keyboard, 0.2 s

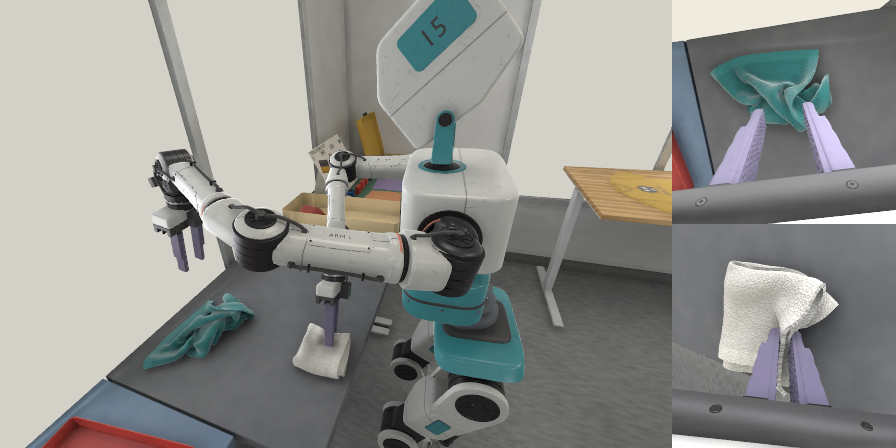R -55 647 564, -11 93 -35, 28 37 89, 11. L -396 428 642, -18 98 7, 36 0 93, 44. Base. Camera 676, -3 47 88, 100 6 0

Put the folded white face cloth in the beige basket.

R> a5 r32 s12 i1 e1 x6
